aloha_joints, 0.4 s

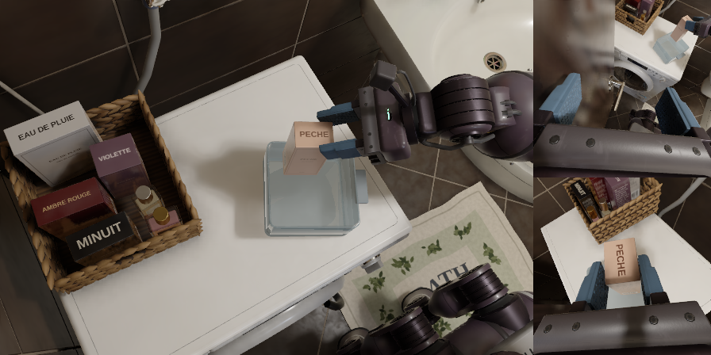R joints -36 24 45 134 -140 54 8, 267 -603 1059, 77 -40 -50, -46 -89 0, 40. L joints 140 61 -109 143 41 -21 -88, 369 -34 1335, 37 -75 -55, -92 -40 -7, 94. Torso joints 309. Camera 527 -451 1643, -24 -22 -94, -87 49 11
[2.438, 1.059, -1.908, 2.500, 0.716, -0.368, -1.532, 1.00, -0.631, 0.415, 0.792, 2.339, -2.435, 0.938, 0.141, 0.42, 0.309]

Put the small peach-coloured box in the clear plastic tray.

[2.438, 1.060, -1.908, 2.500, 0.716, -0.368, -1.533, 1.00, -0.635, 0.387, 0.763, 2.308, -2.448, 0.890, 0.107, 0.00, 0.309]
